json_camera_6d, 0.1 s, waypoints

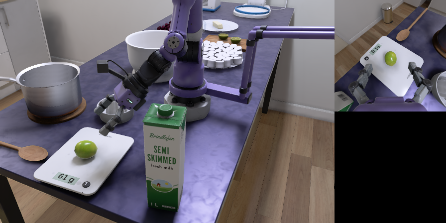R -165 28 707, -71 69 15, -32 -50 80, 82. Camera 509, 0 -85 -53
{"arm": {"position": [-0.165, 0.028, 0.707], "rotation": [-0.625, -0.523, -0.579, -0.322, -0.503, 0.802], "gripper": 0.082}}

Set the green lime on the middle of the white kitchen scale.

{"arm": {"position": [-0.165, 0.028, 0.707], "rotation": [-0.632, -0.522, -0.573, -0.315, -0.503, 0.805], "gripper": 0.082}}
